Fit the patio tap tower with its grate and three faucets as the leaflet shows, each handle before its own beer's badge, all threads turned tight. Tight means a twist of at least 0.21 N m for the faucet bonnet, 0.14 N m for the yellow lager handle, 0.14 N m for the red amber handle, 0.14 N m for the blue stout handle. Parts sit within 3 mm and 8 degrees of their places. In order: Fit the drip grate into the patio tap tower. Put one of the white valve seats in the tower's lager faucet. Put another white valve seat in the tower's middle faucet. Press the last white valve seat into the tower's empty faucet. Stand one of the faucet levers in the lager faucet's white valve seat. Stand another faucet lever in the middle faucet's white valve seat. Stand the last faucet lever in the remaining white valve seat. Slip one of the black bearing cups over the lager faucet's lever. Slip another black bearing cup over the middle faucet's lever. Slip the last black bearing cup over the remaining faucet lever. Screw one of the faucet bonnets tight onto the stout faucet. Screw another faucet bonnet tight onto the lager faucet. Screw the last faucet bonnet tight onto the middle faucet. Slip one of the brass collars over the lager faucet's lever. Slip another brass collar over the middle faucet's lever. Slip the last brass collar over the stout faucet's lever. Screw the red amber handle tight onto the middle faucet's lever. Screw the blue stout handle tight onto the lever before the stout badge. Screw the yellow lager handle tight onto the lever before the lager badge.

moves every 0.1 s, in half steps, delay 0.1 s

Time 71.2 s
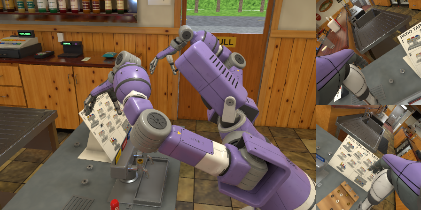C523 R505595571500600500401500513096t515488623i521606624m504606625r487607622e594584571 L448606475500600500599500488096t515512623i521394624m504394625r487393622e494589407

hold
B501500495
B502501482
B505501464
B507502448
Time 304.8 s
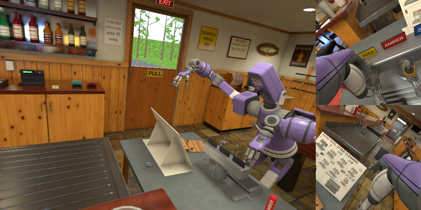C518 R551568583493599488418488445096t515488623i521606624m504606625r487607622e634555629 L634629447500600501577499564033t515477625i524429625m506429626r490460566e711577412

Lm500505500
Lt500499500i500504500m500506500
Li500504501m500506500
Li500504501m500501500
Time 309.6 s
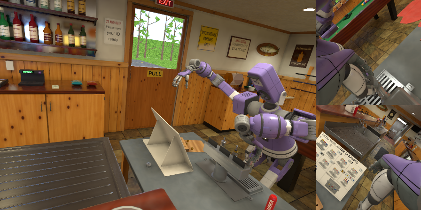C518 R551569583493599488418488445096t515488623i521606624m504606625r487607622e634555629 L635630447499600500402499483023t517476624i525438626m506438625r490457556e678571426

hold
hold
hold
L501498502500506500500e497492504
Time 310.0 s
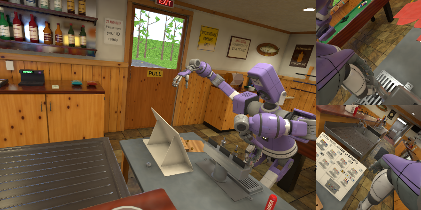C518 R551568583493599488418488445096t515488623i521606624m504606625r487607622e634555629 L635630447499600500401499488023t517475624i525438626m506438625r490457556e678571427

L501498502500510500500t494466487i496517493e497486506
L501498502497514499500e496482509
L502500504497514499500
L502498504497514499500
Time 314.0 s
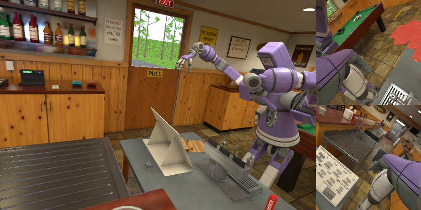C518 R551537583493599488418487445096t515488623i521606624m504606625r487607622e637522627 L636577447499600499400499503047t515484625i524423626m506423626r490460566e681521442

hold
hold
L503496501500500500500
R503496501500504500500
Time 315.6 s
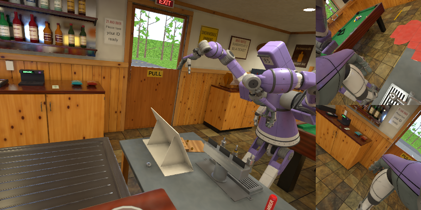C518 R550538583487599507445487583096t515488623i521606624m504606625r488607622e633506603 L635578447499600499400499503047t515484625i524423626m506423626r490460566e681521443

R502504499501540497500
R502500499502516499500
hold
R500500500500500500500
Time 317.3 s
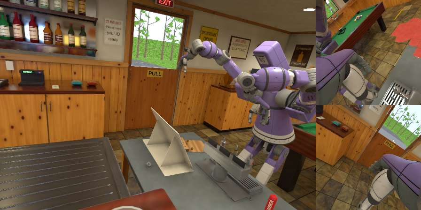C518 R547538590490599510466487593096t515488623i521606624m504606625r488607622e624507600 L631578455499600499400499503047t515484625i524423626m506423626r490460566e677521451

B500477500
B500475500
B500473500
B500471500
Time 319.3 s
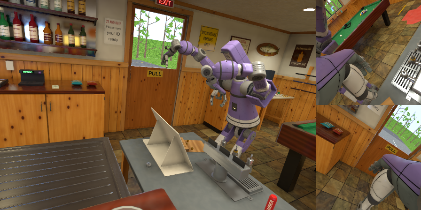C518 R515538654490599510466487593096t515488623i521606624m504606625r488607622e592507664 L600578518499600499400499503047t515484625i524423626m506423626r490460566e645520514

B500456500
B500457500
B500457500
B500458500
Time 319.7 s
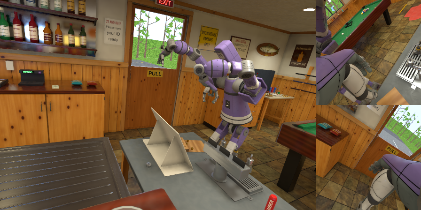C518 R507538670490599510466488593096t515488623i521606624m504606625r488607622e584507680 L592578534499600499400499503047t515484625i524423626m506423626r490460566e637520530

B500457500
B500458500
B500459500
B500460500
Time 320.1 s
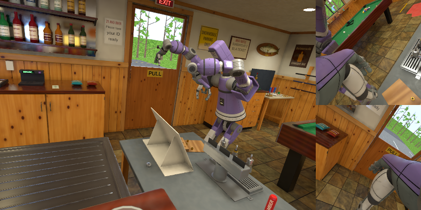C518 R499538685490599510466488593096t515488623i521606624m504606625r488607622e576507695 L584578550499600499400499503047t515484625i524423626m506423626r490460566e630520545

B500461500
B500462501
B499464500
B499464500
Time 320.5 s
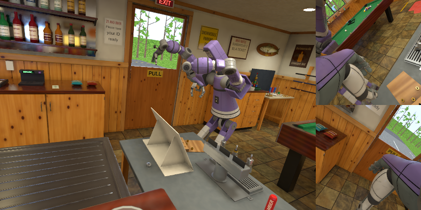C518 R492538700491599510466488593096t515488623i521606624m504606625r488607622e569507709 L577578564499600499400499503047t515484625i524423626m506423626r490460566e623520560

B500466500
B500467500
B500469500
B500470500
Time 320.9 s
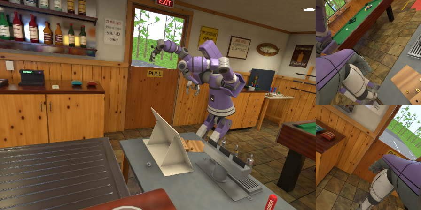C518 R486538712490599510466488593096t515488623i521606624m504606625r488607622e563507722 L571578577499600499400499503047t515484625i524423626m506423626r490460566e616520572

B500472500
B500474500
B500476500
B500477500
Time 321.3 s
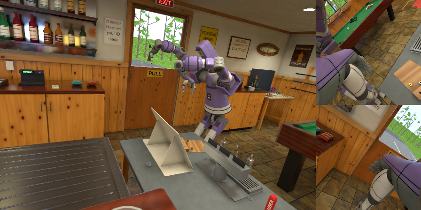C518 R481538723491599510466488593096t515488623i521606624m504606625r488607622e558507732 L565578587499600499400499503047t515484625i524423626m506423626r490460566e611520583

B500480500
B500481500
B500483500
B500485500
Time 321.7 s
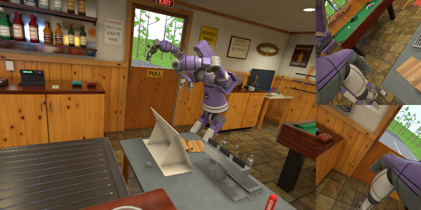C518 R477538730490599510466488593096t515488623i521606624m504606625r488607622e554507740 L562578595499600499400499503047t515484625i524423626m506423626r490460566e607520590

B500488500
B500490500
B500493500
B500495500
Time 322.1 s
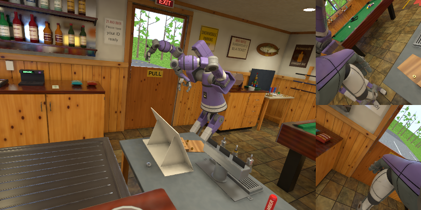C518 R474538735490599510466488593096t515488623i521606624m504606625r488607622e552507745 L559578599499600499400499503047t515484625i524423626m506423626r490460566e605520595

B500497500
hold
B503498501
B508496503
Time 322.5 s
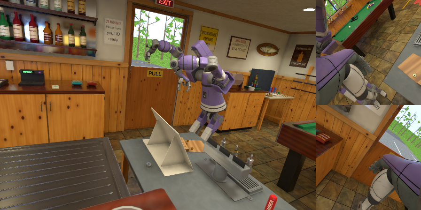C518 R474538736490599510466488593096t515488623i521606624m504606625r488607622e551507746 L559578601499600499400499503047t515484625i524423626m506423626r490460566e604520596

B514494505
B519492507
B523490508
B529488510
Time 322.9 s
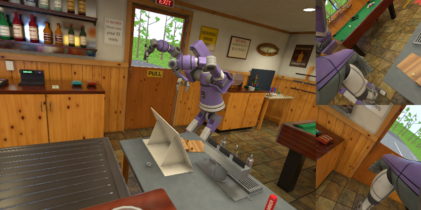C518 R468538734490599510465488593096t515488623i521606624m504606625r488607622e545507745 L555578599499600499400499502047t515484625i524423626m506423626r490460566e600520596

B534486512
B538484513
B542482515
B546480516
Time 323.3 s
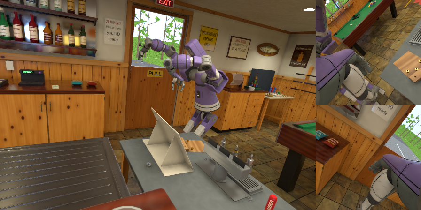C518 R455538728490599509462487592096t515488623i521606624m504606625r488607622e529507740 L545578596499600499400499499047t515484625i524423626m506423626r490460566e589520593

B551478518
B555477519
B558477521
B561475522
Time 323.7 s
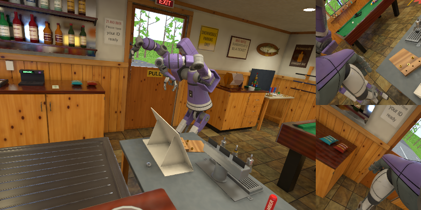C518 R430538716489599509458487590096t515488623i521606624m504606625r488607622e505507733 L527578589499600499400499493047t515484625i524423626m506423626r490460566e572520589

B563474522
B566473523
B568472524
B571471525
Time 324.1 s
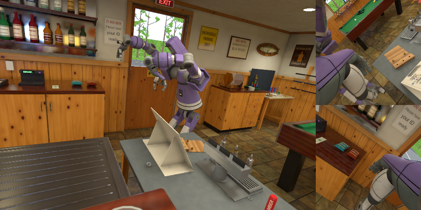C518 R401538700489599508452487587096t515488623i521606624m504606625r488607622e475507722 L506578580499600499401499487047t515484625i524423626m506423626r490460566e551520583

B571471525
B573470525
B574470526
B573470526
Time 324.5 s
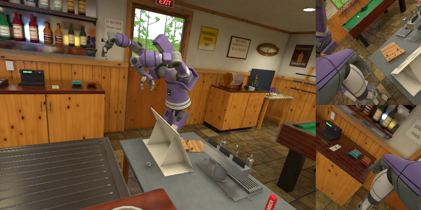C518 R369538680488599507446487583096t515488623i521606624m504606625r488607622e442507707 L483578567499600499402499480047t515484625i524423626m506423626r490460566e528520573

B573470526
B572470525
B572471525
B572471525
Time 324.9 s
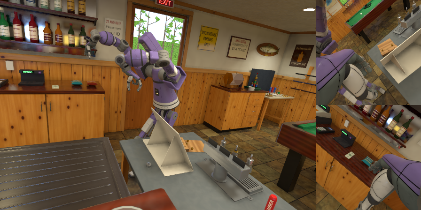C518 R339538657488599507440487579096t515488623i521606624m504606625r488607622e410507690 L460578553499600499404499473047t515484625i524423626m506423626r490460566e505520563

B570472525
B567472524
B564473523
B561475521
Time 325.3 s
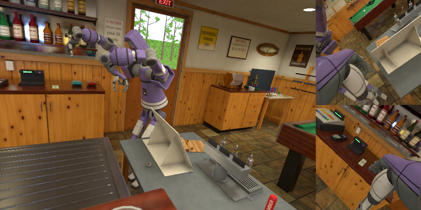C518 R311538633488599506434487574096t515488623i521606624m504606625r488607622e379507670 L439578537500600499406499466047t515484625i524423626m506423626r490460566e484520550

B559476520
B556477519
B552478518
B548480517
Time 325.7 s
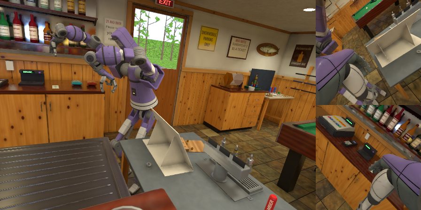C518 R289538611487599505430487570096t515488623i521606624m504606625r488607622e355507652 L423578523500600499408499461047t515484625i524423626m506423626r490460566e466520539

B544482516
B540483515
B536485513
B530487510
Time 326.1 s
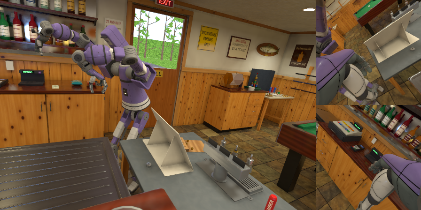C518 R274538594487599504427487567096t515488623i521606624m504606625r488607622e338507638 L411578512500600499410499457047t515484625i524423626m506423626r490460566e454520530

B525489508
B520491507
B515494506
B510496504
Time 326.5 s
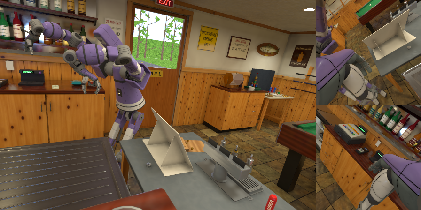C518 R264538583487599504425488565096t515488623i521606624m504606625r488607622e327507629 L404578505500600499411499454047t515484625i524423626m506423626r490460566e446520524

hold
hold
hold
L519500497500482500500t500501500i500499500m500499500
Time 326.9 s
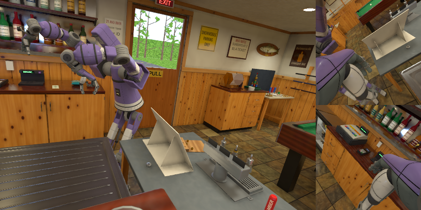C518 R262538580487599504425488565096t515488623i521606624m504606625r488607622e325507627 L403578504500600499411499454047t515484625i524423626m506423626r490460566e445521522

L535500489500462500500
L555502480500440500500
L568500478500428500500e581524478
L575502479500420500500e592524481
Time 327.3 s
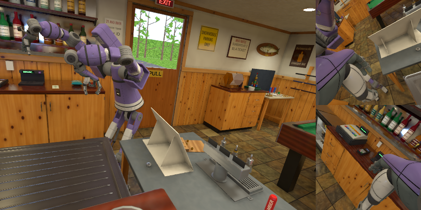C518 R262538581487599504425488565096t515488623i521606624m504606625r488607622e325507627 L407578503500600499421499439048t515485625i524422626m506422626r490460566e451522520

L576502478501416502500e601528485
L574504477501414502500e603528493
L572506478502414499500e604536500
L570506479502416499500e606542508
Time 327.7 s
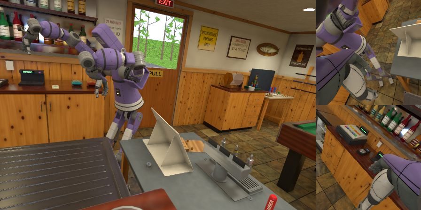C518 R263538581487599504425488565096t515488623i521606624m504606625r488607622e325507627 L424579497500600499473499404048t515485625i524422626m506422626r490460566e471527517

L570508479500416500500e607546514
L568510480500418500500
L568510480500414500500
L567514481500416500500e594546536
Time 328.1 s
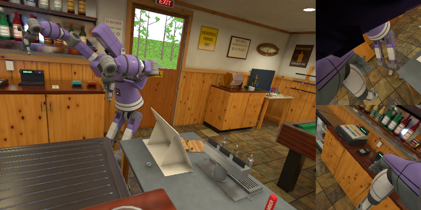C518 R263537581487599504425488565096t515488623i521606624m504606625r488607622e325507627 L438580493500600499532499405048t515485625i524422626m506422626r490460566e492535520

L562512481501416502500
L560516482501416502500
L562518481500416500500
L560522482500418500500
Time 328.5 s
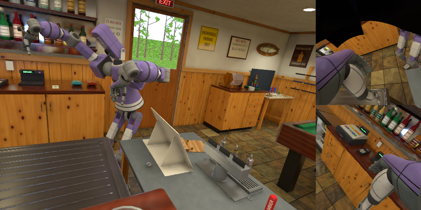C518 R262538581487599504425488565096t515488623i521606624m504606625r488607622e325508627 L451583489500600500581500441048t515485625i524422626m506422626r490460566e511545529

L559522483500416500500
L555526485500416500500
L555528485500416500500
L555532485500416500500
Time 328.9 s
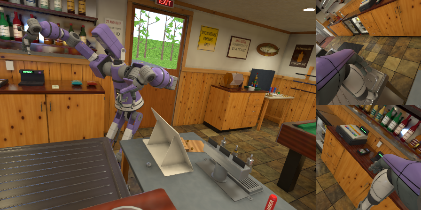C518 R263538581487599504425488565096t515488623i521606624m504606625r488607622e325508627 L463588485500600500600500496048t515485625i524422626m506422626r490460566e524558541

L552532484500416500500
L549534486500416500500
L547538486500416500500
L547544486500416500500e519528549
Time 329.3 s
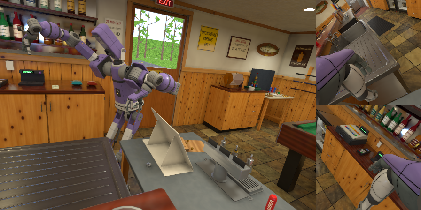C518 R263538581487599504425488565096t515488623i521606624m504606625r488607622e325508627 L474595482500600500585500553048t515485625i524422626m506422626r490460566e531568553

L544544486500418500500e511526537
L543550487500416500500
L540548486498416501500
L540560490500416500500e502506508
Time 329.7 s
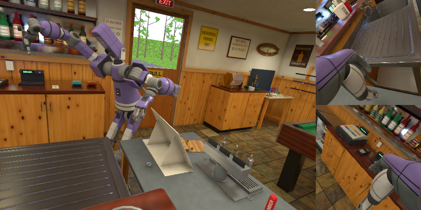C518 R263537581487599503425488565096t515488623i521606624m504606625r488607622e325506627 L483603479499600500540500592048t515485625i524422626m506422626r490460566e534573561

L539558488499414498500e500500496
L537562489499414498500e493494479
L535562489500416500500
L532566488500416500500e484460448
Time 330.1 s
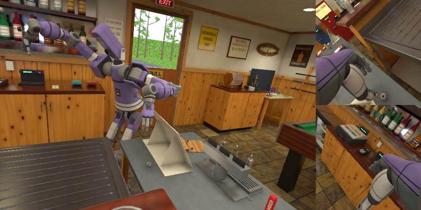C518 R262538581487599504425488565096t515488623i521606624m504606625r488607622e325508627 L492616477499600500482500598048t515485625i524422626m506422626r490460566e534573561

L531572490501414497500e474442430
L527576490501416497500e462446419
L525580491500414500500
L523584492500414500500
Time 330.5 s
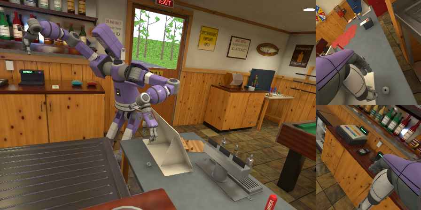C518 R263538581487599504425487565096t515488623i521606624m504606625r488607622e325507627 L498630475500600500430500572048t515485625i524422626m506422626r490460566e529563548

L520584494500414500500e426494415
L516588496499416498500
L511588499500422500500
L506568495500438500500
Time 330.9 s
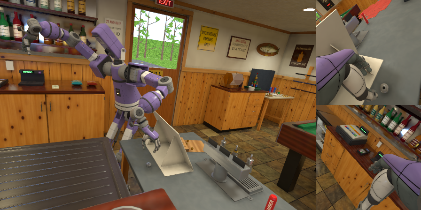C518 R262538581487599504425487565096t515488623i521606624m504606625r488607622e325507627 L502648474500600500402500519048t515485625i524422626m506422626r490460566e515561531

L504550498500456500500
L500528500499476498500
hold
hold
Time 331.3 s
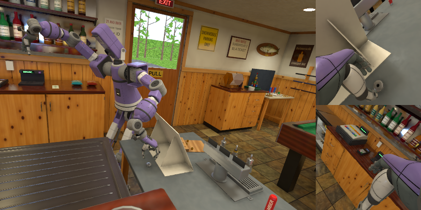C518 R262538580487599504425487565096t515488623i521606624m504606625r488607622e325507627 L503659473500600500401500484048t515485625i524422626m506422626r490460566e504566523

hold
L501516497501500502500
L502532495
L500544496
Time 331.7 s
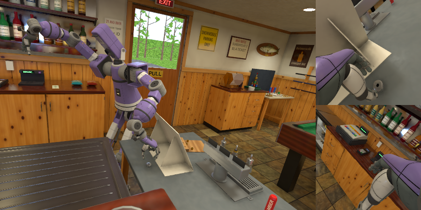C518 R263538581487599504425488565096t515488623i521606624m504606625r488607622e325507627 L503660473500600500401500484048t515485625i524422626m506422626r490460566e503567523

L499544498
L500536500
L500526500
L500514500
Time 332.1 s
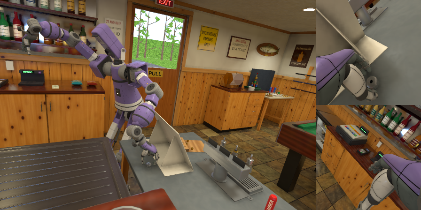C518 R262538581487599504425487565096t515488623i521606624m504606625r488607622e325507627 L503669472499600500401499484048t515485625i524422626m506422626r490460566e499571521

hold
hold
hold
Lt500494500i500506500m500506500
hold
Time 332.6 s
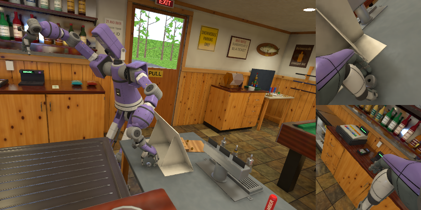C518 R262538581487599504425488565096t515488623i521606624m504606625r488607622e325507627 L503670472499600500401499484048t515485625i524422626m506422626r490460566e498573521

Li500507500m500506500
Lt500495500i500507500m500506500
Lt500495500i500507500m500506500
Lt500495500i500507500m500506500
